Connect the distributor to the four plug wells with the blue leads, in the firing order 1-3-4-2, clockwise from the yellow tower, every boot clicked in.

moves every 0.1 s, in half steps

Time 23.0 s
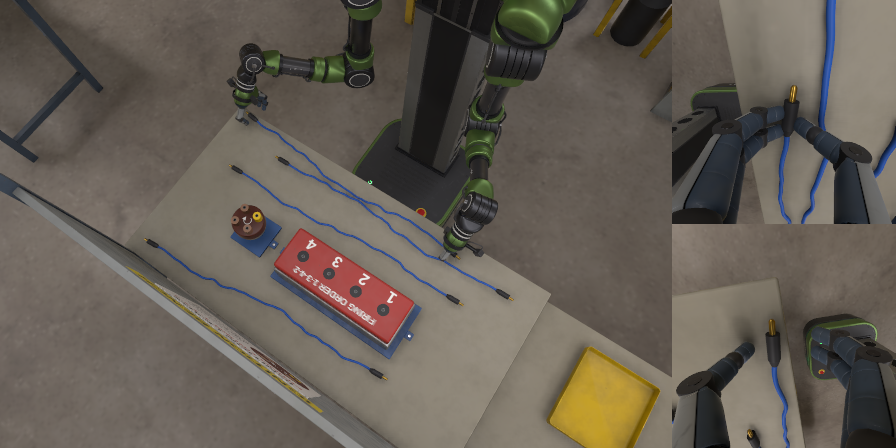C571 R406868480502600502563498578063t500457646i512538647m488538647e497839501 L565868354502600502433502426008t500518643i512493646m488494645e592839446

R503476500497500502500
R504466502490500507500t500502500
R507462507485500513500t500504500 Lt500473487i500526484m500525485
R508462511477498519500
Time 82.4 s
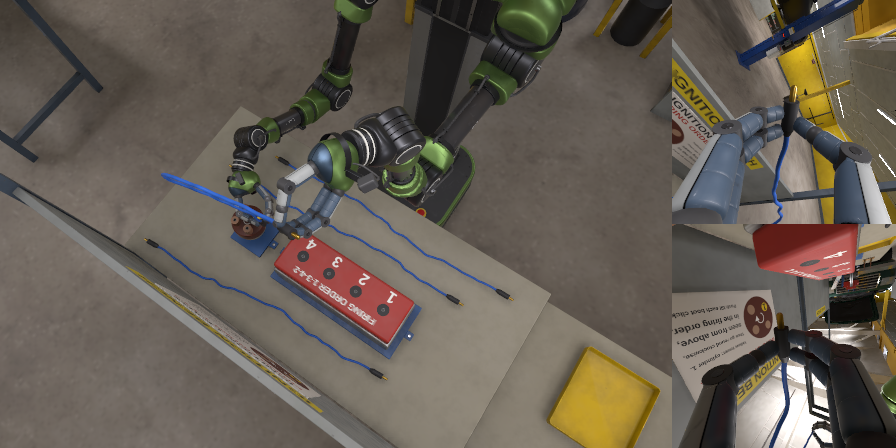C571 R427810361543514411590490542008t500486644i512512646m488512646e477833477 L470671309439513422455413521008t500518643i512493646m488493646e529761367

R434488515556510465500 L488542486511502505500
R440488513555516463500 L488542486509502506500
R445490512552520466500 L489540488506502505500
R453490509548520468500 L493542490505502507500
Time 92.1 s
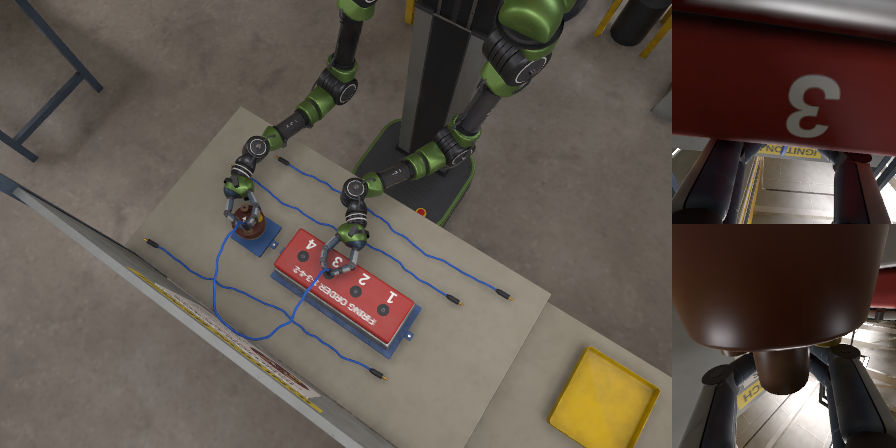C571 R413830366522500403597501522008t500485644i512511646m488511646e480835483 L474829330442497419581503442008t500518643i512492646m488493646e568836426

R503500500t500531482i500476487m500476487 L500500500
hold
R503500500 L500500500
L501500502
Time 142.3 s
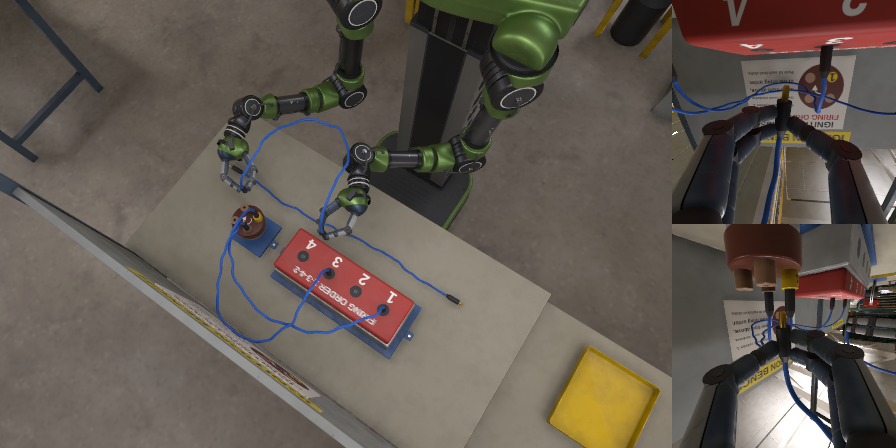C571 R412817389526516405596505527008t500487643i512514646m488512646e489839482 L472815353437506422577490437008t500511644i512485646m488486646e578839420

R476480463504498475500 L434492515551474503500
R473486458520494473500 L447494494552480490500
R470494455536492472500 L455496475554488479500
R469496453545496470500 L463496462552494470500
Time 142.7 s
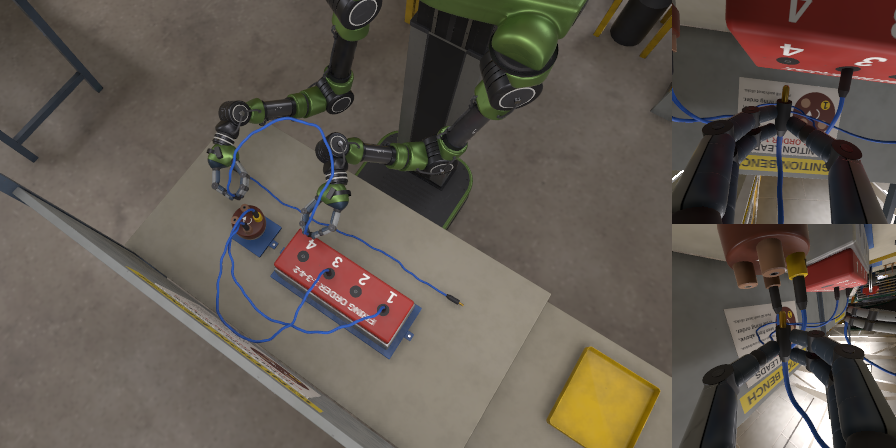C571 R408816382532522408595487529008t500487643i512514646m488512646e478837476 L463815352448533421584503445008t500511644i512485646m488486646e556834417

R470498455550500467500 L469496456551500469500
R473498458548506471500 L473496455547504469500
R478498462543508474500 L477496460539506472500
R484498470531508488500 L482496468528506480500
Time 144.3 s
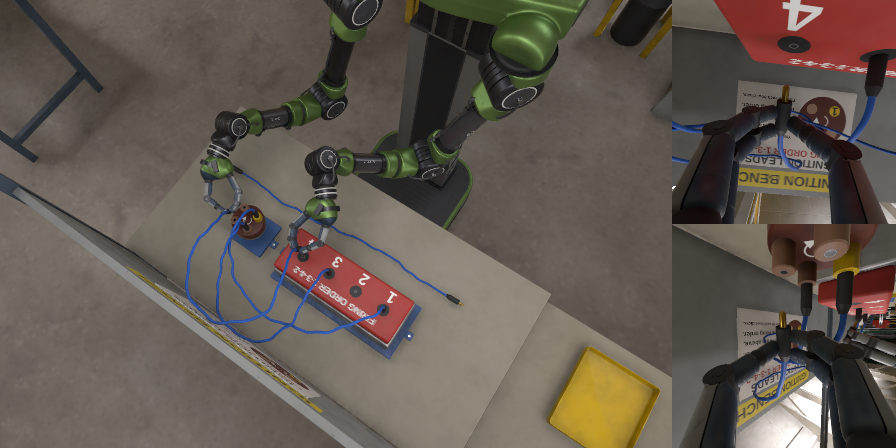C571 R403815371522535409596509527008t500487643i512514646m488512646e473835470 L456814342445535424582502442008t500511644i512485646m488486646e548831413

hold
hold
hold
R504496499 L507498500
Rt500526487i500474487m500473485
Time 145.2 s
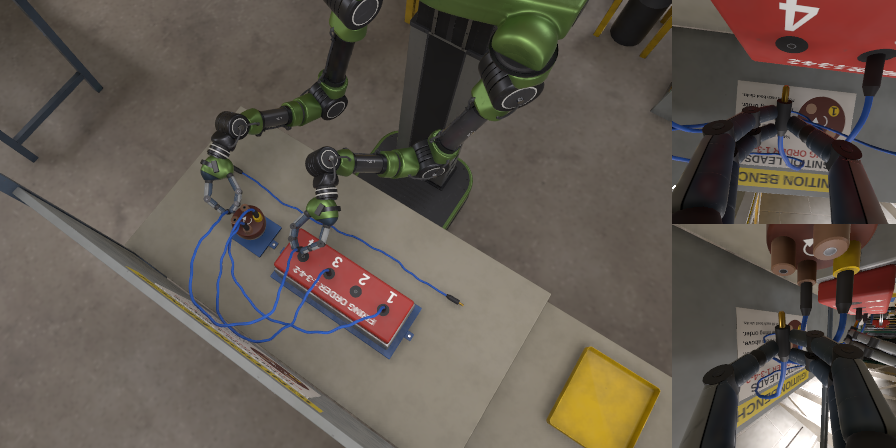C571 R404815371522535409596509526009t500486644i512513646m488511646e473835470 L456814342445535424582502442008t500511644i512485646m488486646e549831413

hold
hold
hold
hold
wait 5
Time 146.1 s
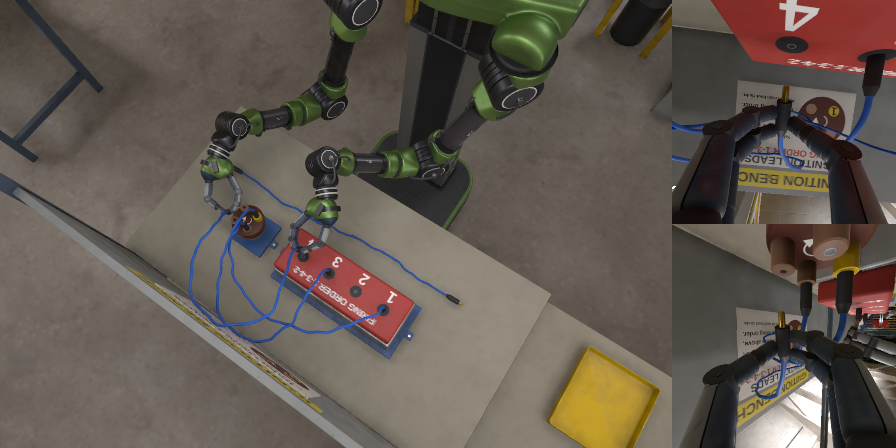C571 R404815371522535409596509526009t500486644i512513646m488511646e473835470 L456814342445535424582502442008t500511644i512486646m488486646e549831413

hold
hold
hold
hold
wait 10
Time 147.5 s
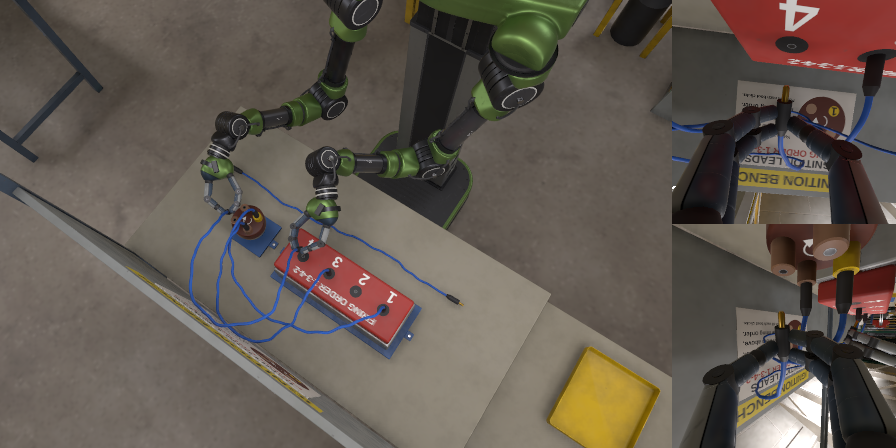C571 R404815371522535409596509526009t500486644i512513645m488511645e473835470 L456814342445535424582502442008t500511644i512486646m488487646e549831413

hold
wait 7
R504498502498500501500 L503500500498498501500
R502506503490500497500 L504506502492498506500
R502514503483500493500 L505516504481500511500
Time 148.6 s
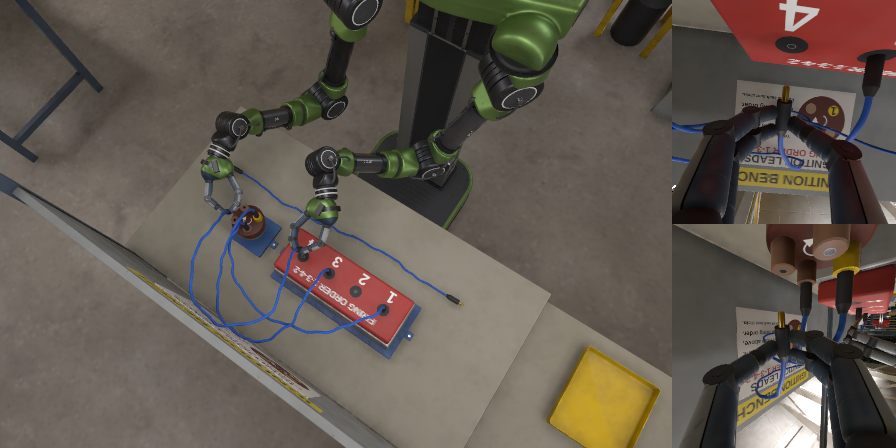C571 R404815371522533408596510526009t500486644i512512645m488511645e473835470 L456814342445533423582502443008t500511644i512486646m488487646e549831413

R502526503473500490500 L505526504473500517500
R502530503466502487500 L505530504466500522500
R502532506466502487500 L505532504467500523500
R501530504468502486500 L506530505469500522500
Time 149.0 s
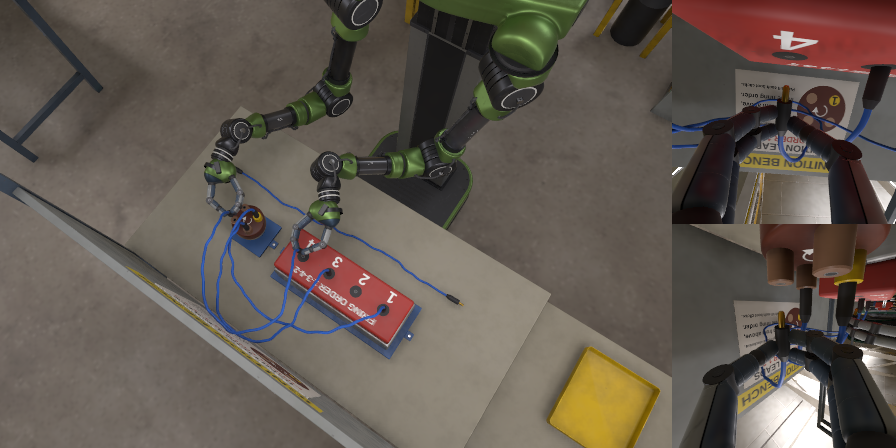C571 R404819372523516404597507525009t500486644i512512645m488511645e478837474 L457819342443514419582501443008t500511644i512486646m488487646e555834415

R501522504475502489500 L505524504476500517500
R502518503480502492500 L505518504482500513500
R502512503 L504512502489500508500
R501512502493500497500 L503512500
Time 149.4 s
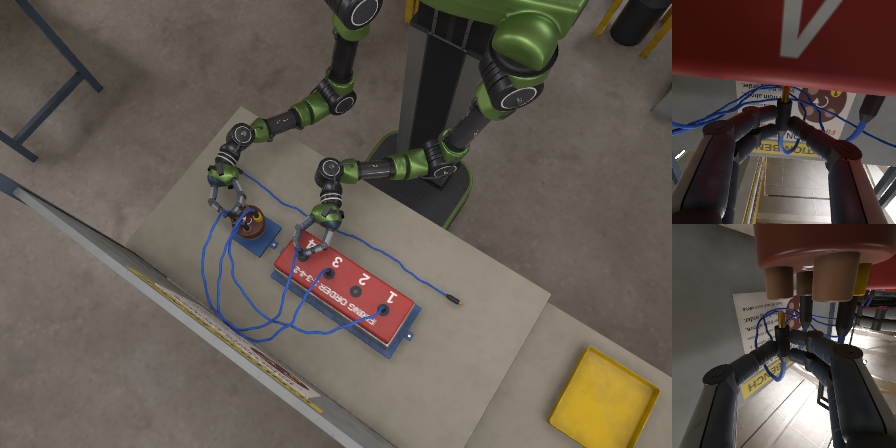C571 R404822372523503403597505523009t500486644i512512645m488511645e480837476 L457822343443500418582501443008t500511644i512486646m488487646e558835416

R501510502t500528485i500476488 L503512500
R503510500 L503512500
R503510500 L503512500
R503514500 L503512500
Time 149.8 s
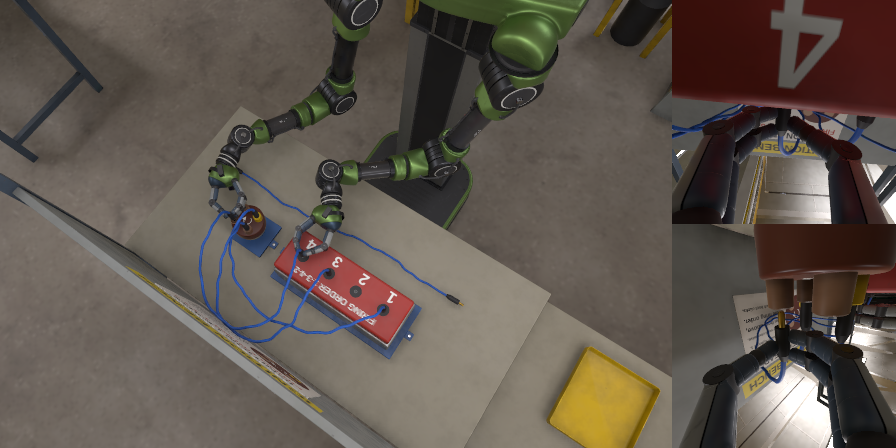C571 R403824372523502403597505523009t500486644i512512645m488511645e480838476 L457824343443499418582501443008t500511644i512486646m488487646e558835416

R503516500 L503514500
R503516500 L503516500
hold
L503508500
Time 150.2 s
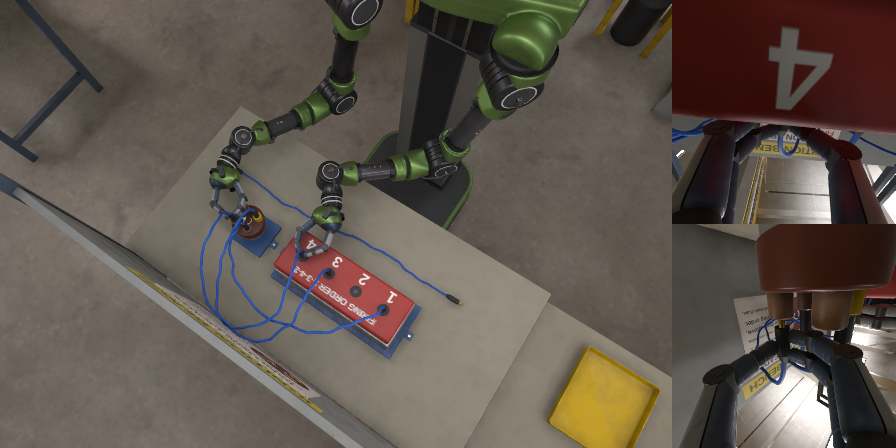C571 R404826372523501403597505523009t500486644i512512645m488511645e481837476 L457826343443498418582501443008t500511644i512486646m488487646e559835416

R503506500
hold
hold
hold
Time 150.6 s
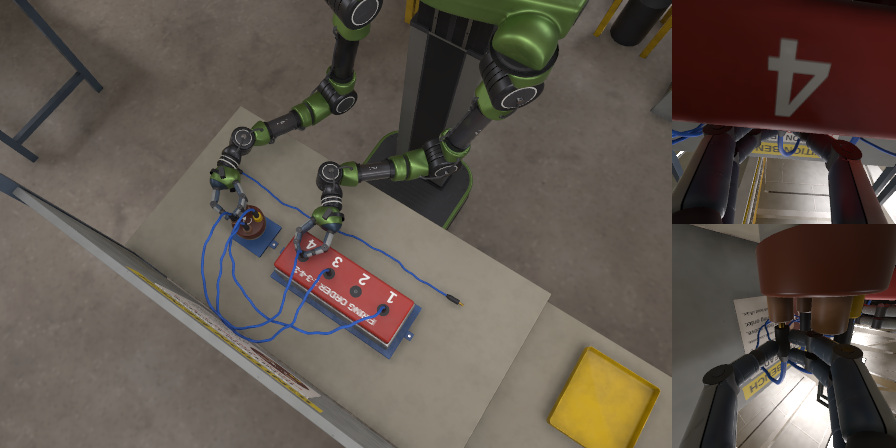C571 R404827372523501403597505523009t500486644i512512645m488511645e481838476 L457827342443498418582501443008t500511644i512486646m488487646e559835416

hold
hold
hold
R503506500502500499500 L503508500
R503514500502500496500 L503514500
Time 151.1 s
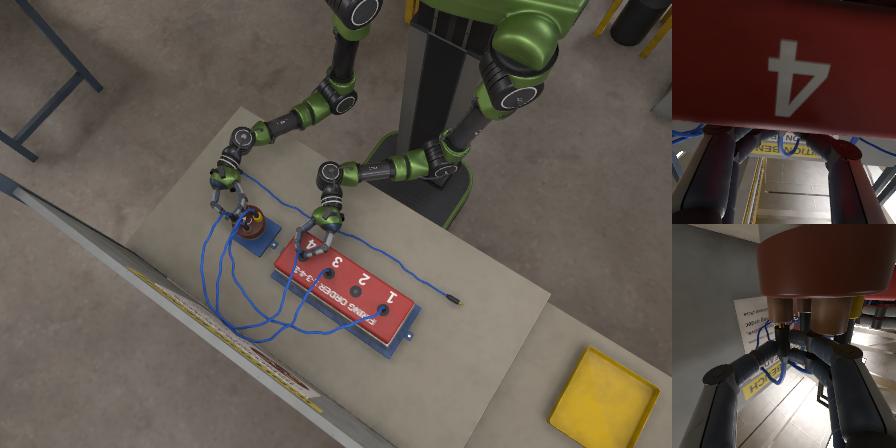C571 R404827372523502403597505523009t500486644i512512645m488511645e481838476 L457827343443499418582501443008t500511644i512486646m488487646e559835416

R503518500 L503520500
R503522500 L503522500t500473486i500526486m500528485
R503526500 L502526499
R502530499 L502530499
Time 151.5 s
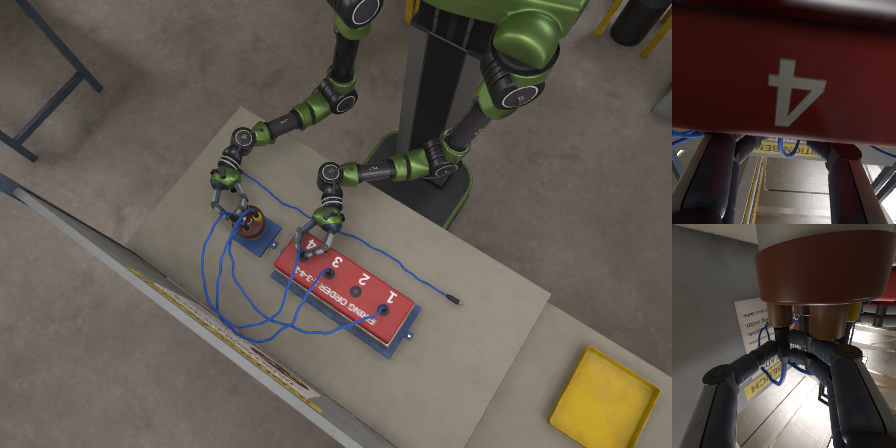C571 R404829372523501403597503523009t500486644i512512645m488511645e481837476 L457828343443497418582502443008t500512645i512486645m488487646e558835416

R502528499 L502528499
R503520500
R503510500t500530481i500478488m500477488 L502510499t500468480i500523489m500525488
R502502499 L502502499
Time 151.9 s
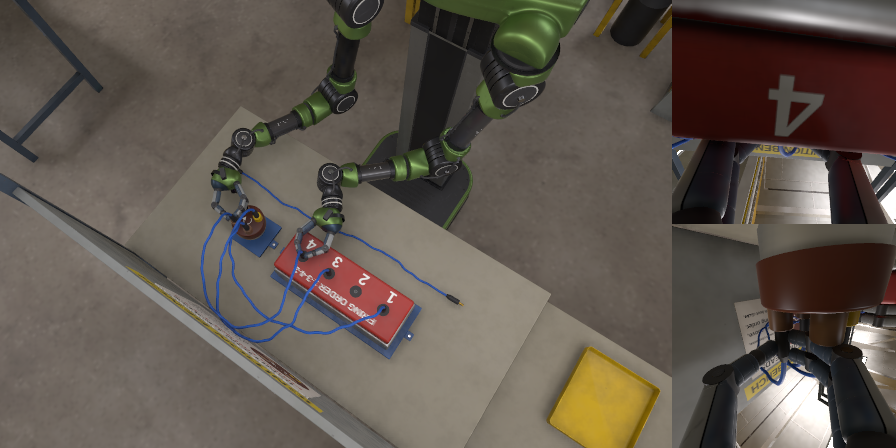C571 R404829372523501403597503523009t500486644i512512645m488511645e481837476 L457829343443497418582502443008t500512645i512486645m488487646e558835416

R503500500 L502500499
R503500500
hold
hold
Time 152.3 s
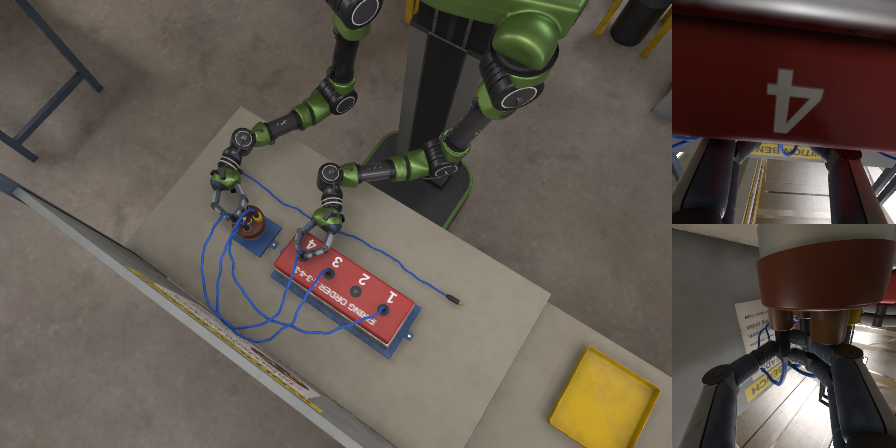C571 R403829372523502403597503523008t500486644i512512645m488511645e481838476 L457829342443498418582501443008t500511645i512486645m488487646e559835416

hold
R503498500500500500500 L503498500500500500500
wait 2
Rt500529483i500477488m500476488
Rt500518491i500485494m500485494 L503500500t500481490i500515494m500516493
R504500502t500503499i500497499m500497499 Lt500497498i500503499m500503499
Rt500499500i500501500m500501500 Lt500501500i500499500m500499500
R503502500t500498500i500503500m500502500 L503502500t500502500i500498500m500498500
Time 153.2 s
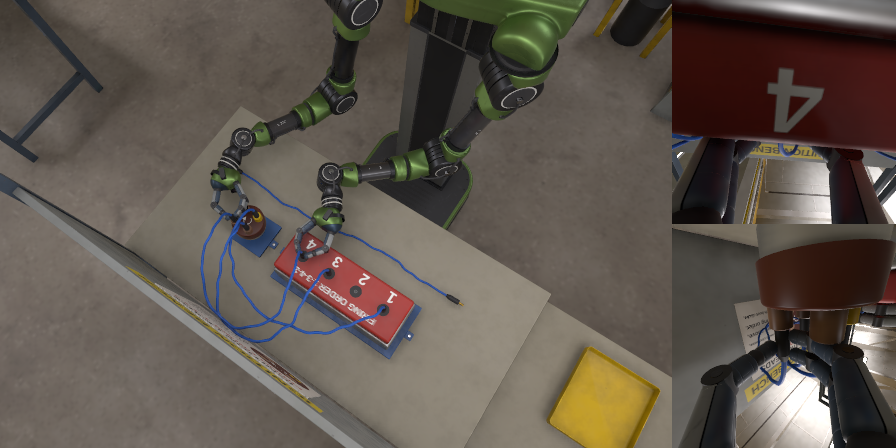C571 R404829372523502403597503523012t500484644i512514646m488513646e481838476 L457829343443498418582501443011t500513645i512485646m488486646e559835416

Rt500498500i500504500m500503500 Lt500503500i500497500m500497500
Rt500495500i500507500m500508500 Lt500507500i500494500m500494500
R503498500t500483500i500515500m500518500 Lt500517500i500485500m500484500
Rt500479501i500523501m500522501 Lt500522501i500478501m500479500
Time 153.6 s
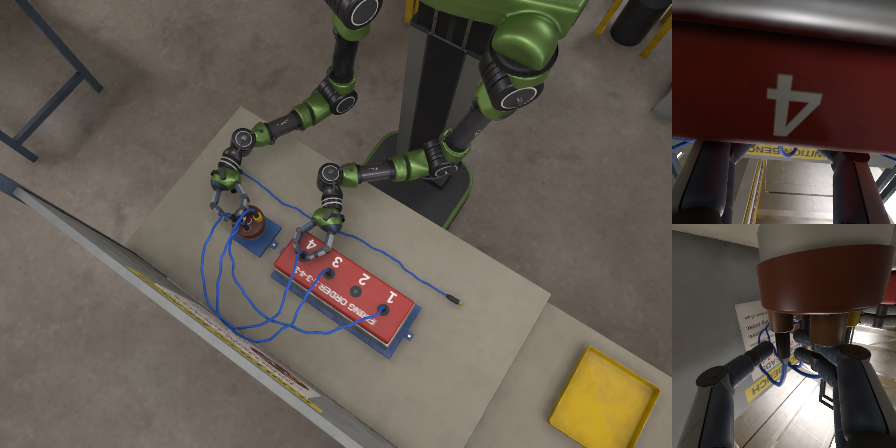C571 R403830372523502403597503523027t500477645i512521646m488521646e481838476 L457829342443499418582501443026t500522645i512478646m488478647e559835416

Rt500484501i500524500 Li500484500
Ri500518499 Lt500510500m500491500
Ri500504500 Li500498500
Ri500497501 L503498500
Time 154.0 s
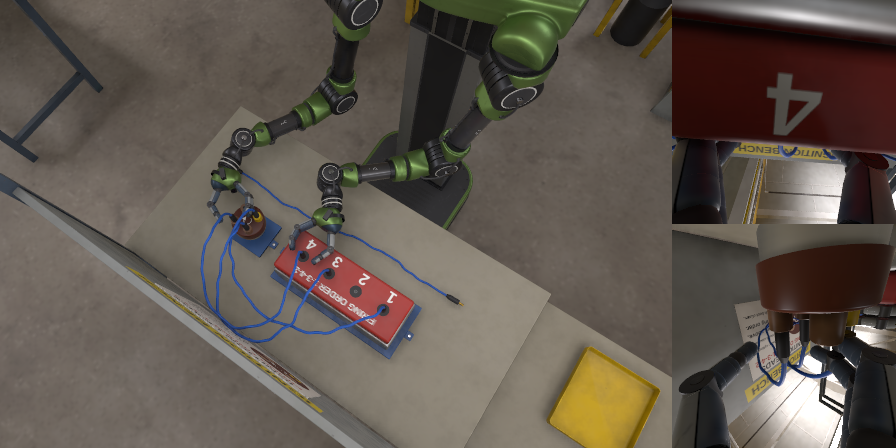C571 R404829372523502403597503523061t500462646i512543646m488537647e481838476 L457829343443499418582501443059t500539646i512462646m488463647e559835416

Ri500495501
R501496502 L504496502
R502494506 L506496505
R499492513 L510494510
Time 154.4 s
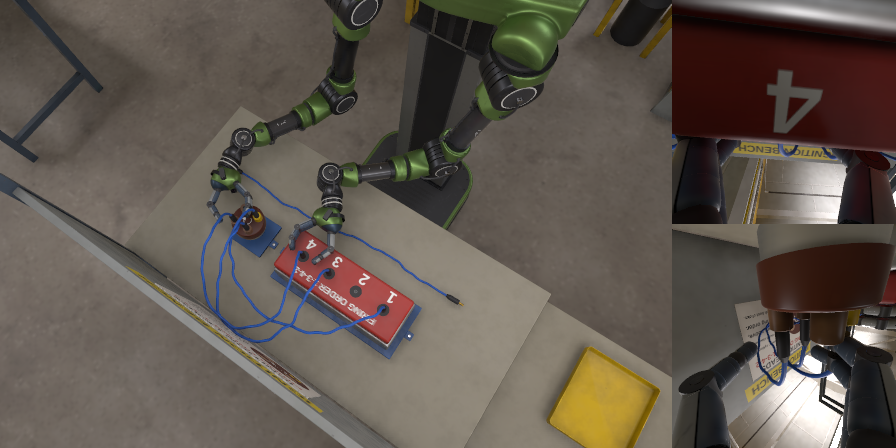C571 R403829372523502403597503523059t500461646i512539647m488537647e481838476 L457829343443499418582501443060t500539645i512462647m488462647e559835416

R498492521501500502500 L518492514499502498500
R494488533503500505500 L530488518493506497500
R491484543506498508500 L546482516489510495500
R485478552510498515500 L564474511481518491500
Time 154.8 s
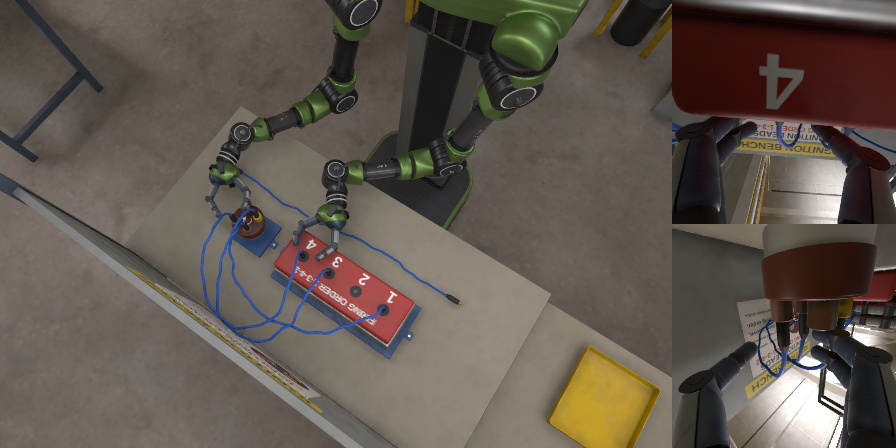C571 R402828377523504403597504523059t500461646i512539647m488537647e481838477 L461828345441497420580499441060t500539645i512462647m488462647e564837417

R482474557513496522500 L582468501474524484500
R480474561518496529500 L595464492465530478500
R481478560523496533500 L603464486460532472500
R484484560526496533500 L607468481461532466500
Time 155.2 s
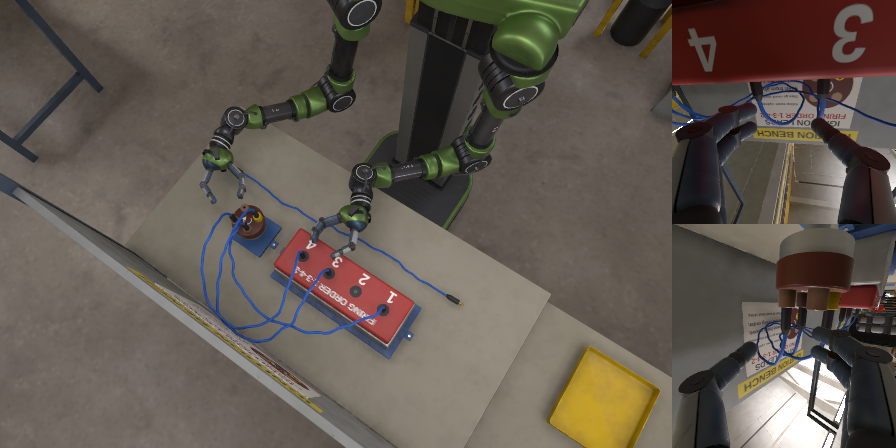C571 R399824387524516404595515526059t500461646i512539647m488538647e480838478 L474822345428492431569480431060t500539645i512462647m488462647e584839421

R486492559527496535500 L607474478462530461500
R487500558530496535500 L606484476464526457500
R489510554533496536500 L604492473466524453500
R493516552534494534500 L600502471471520449500
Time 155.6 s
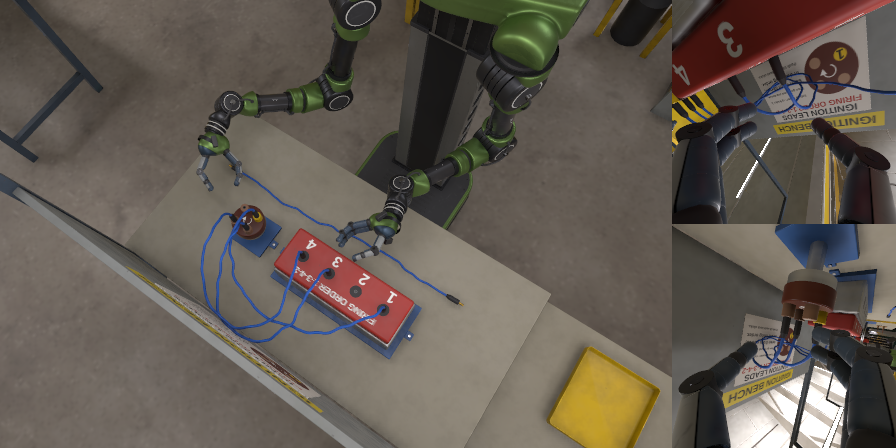C571 R396825396521536409590529532059t500461646i512539647m488538647e478837479 L491818341417498444549451428060t500539645i512462647m488462647e601837431

R493524549533494533500 L597510470479518446500
R495528548535494532500 L594520470484516443500
R496534547535494532500 L593524468487514440500
R499536547536494531500 L593530468489512439500
